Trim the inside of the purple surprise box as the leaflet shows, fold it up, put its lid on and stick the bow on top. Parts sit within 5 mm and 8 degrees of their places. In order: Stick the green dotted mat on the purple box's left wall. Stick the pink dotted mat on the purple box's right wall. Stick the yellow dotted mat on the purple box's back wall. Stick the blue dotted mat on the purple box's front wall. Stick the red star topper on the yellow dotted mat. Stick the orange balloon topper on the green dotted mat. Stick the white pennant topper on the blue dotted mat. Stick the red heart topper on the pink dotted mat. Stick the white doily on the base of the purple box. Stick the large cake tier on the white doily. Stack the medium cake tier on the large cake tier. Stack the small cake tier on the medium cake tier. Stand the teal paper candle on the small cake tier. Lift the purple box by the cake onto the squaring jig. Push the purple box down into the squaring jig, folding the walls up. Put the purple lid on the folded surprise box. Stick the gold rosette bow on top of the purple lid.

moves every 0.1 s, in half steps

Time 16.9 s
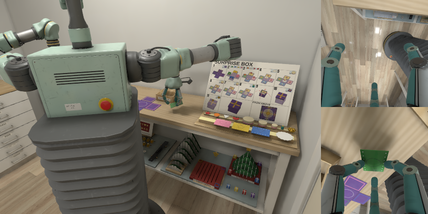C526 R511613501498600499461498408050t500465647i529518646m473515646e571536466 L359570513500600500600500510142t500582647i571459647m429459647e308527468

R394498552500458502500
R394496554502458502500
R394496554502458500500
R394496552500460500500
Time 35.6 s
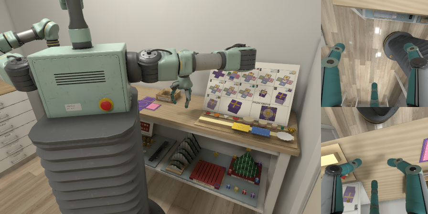C526 R529610488499600504470496595069t500458647i537521647m463521647e579543441 L359570513500600500600500510142t500582647i571459647m429459647e308528468

R599498423498514500500
R599498425498516500500e495562351
R601498422500516500500e480554359
R601496422500516500500e471548369
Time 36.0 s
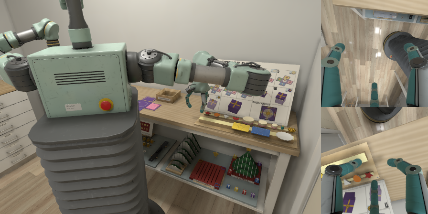C526 R545610476498600503478496597069t500458647i537521647m463521647e578555411 L359570513500600500600500510142t500582647i571459647m429459647e308528468

R601498422498516498500e467538385
R599498423498516498500
R599498423498514500500
R599496423498514500500e464516422
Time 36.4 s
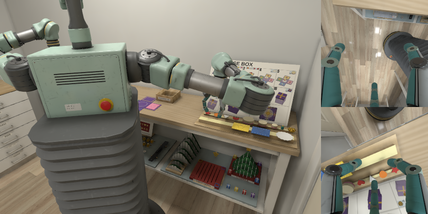C526 R566610459497600503489497599069t500458647i537521647m463521647e571562390 L359570513500600500600500510142t500582647i571459647m429459647e308528468

R597498423498514500500e466518438
R590502430500514500500e468524452
R577508440500512500500
R555510457500510498500
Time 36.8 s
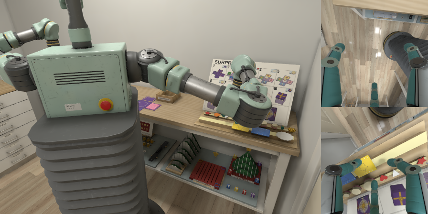C526 R582611447497600503497497600069t500458647i537521647m463521647e564566379 L359570513500600500600500510142t500582647i571459647m429459647e308527468

R535510471
R516506486
hold
hold
hold
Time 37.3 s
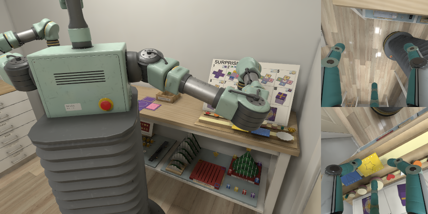C526 R585613444498600503499497600069t500458647i537521647m463521647e563567378 L359570513500600500600500510142t500582647i571459647m429459647e308527468

hold
hold
R496496499
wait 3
R498500500
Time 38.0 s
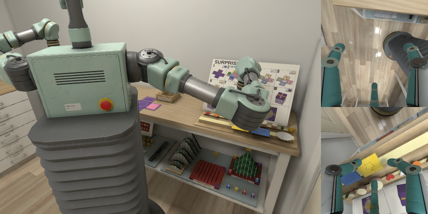C526 R585612444498600503499497600069t500458647i537521647m463521647e563567378 L359570513500600500600500510142t500582647i571459647m429459647e308527468

R498506500
R500514500500502502500
R500520498e497520504
R500520498e495524505
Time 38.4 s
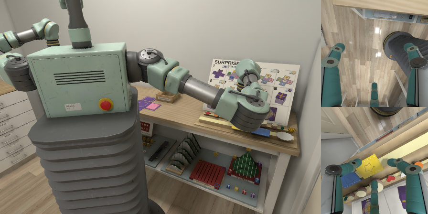C526 R585615445497600503500497600069t500458647i537521647m463521647e563569378 L359570513500600500600500510142t500582647i571459647m429459647e308528468

R498518498
R498514498
R498510498
R500504498
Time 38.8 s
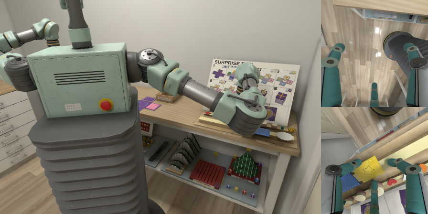C526 R585618445497600503500497600069t500458647i537521647m463521647e562572379 L359570513500600500600500510142t500582647i571459647m429459647e308528468

hold
hold
Rt500505500i496498500m504498500
Rt500513500i489494500m510494500
Rt500513500i489494500m511494500
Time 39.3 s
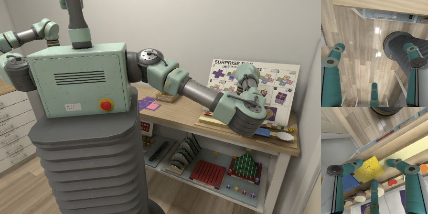C526 R585619445497600503500497600060t500463647i533519647m467519647e562572379 L359570513500600500600500510142t500582647i571459647m429459647e308528468

Rt500511500i489494500m511494500
Rt500501499i495497499m500500499
Rt500504498i499499499m503497498
Rt500507497i497498498m507495497
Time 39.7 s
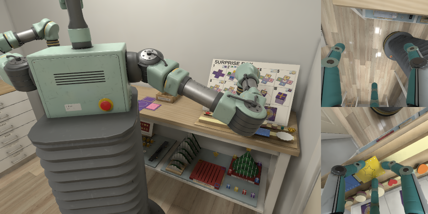C526 R585619445497600503500497600049t500467647i524514646m469519647e562572379 L359570513500600500600500510142t500582647i571459647m429459647e308528468

hold
hold
Rt500506499
hold
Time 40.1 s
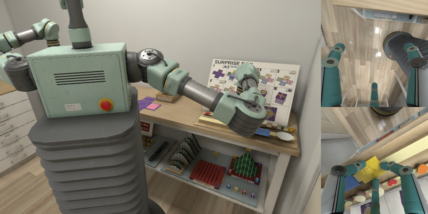C526 R585619445497600503500497600046t500468647i521512645m470521647e562572379 L359570513500600500600500510142t500582647i571459647m429459647e308528468

hold
R498488498
R498474498
R494454503e514464502
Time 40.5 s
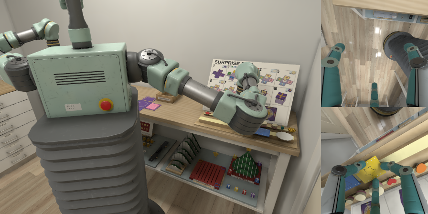C526 R585617445497600503500497600046t500468647i521512645m470521647e562571378 L359570513500600500600500510142t500582647i571459647m429459647e308528468

R487438508e519452506
R465432523e526438513
R443436540e532434526
R421456559e536446542
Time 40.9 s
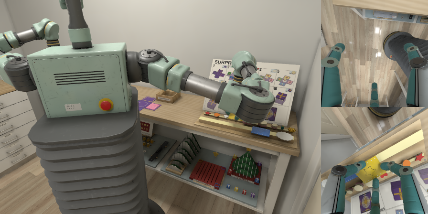C526 R579606449497600503500497600046t500468647i521512645m470521647e566560380 L359570512500600500600500510142t500582647i571459647m429459647e308528468

R408478568e536466562
R402494571e538472572
R402498571e537476584
R401498573e537474600
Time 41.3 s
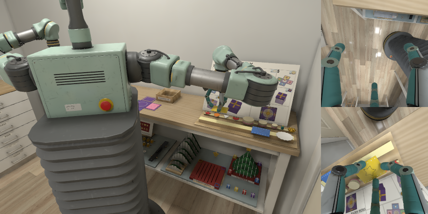C526 R562603463498600502500498600046t500468647i521512645m470521647e573554392 L359571513500600500600500510142t500582647i571459647m429459647e308528468

R401496573e535472612
R401498573e530468623
R400498571e521468634
R401496573e512470642
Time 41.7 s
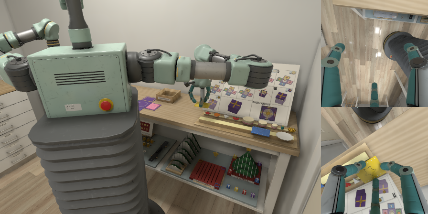C526 R544603477498600502500498600046t500468647i521512645m470521647e580548415 L359570513500600500600500510142t500582647i571459647m429459647e308528468

R401496573
R401496573
R400496571
R400496571
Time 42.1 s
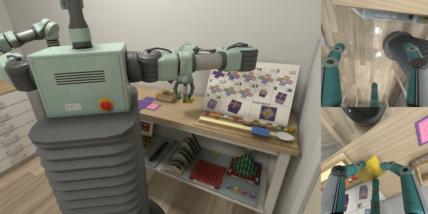C526 R525603492498600502500498600046t500468647i521512645m470521647e579542443 L359570513500600500600500510142t500582647i571459647m429459647e308527468

R403496573
R401498573
R401498573500502500500
R400496571
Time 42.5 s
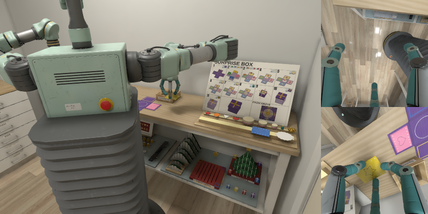C526 R507603506498600502500498600046t500468647i521512645m470521647e569537470 L359570513500600500600500510142t500582647i571459647m429459647e308527468

R400496571
R403496573
R403496573
R403496573502500502500
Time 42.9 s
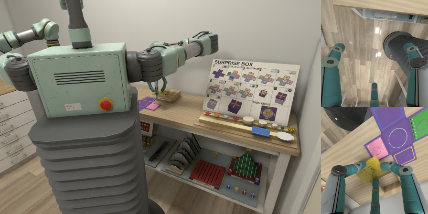C526 R491603519498600502501498600046t500468647i521512645m470521647e553534490 L359570513500600500600500510142t500582647i571459647m429459647e308527467

R405498573
R416498580
R431502588
R463522587
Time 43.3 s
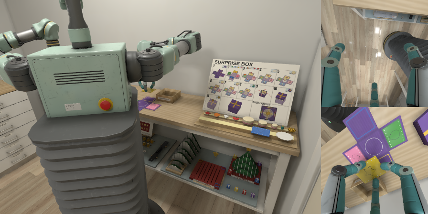C526 R472603536498600502501498600046t500468647i521512645m470521647e536534503 L359570513500600500600500510142t500582647i571459647m429459647e308527467

R494550579
R511572557
R513578535
R508564517
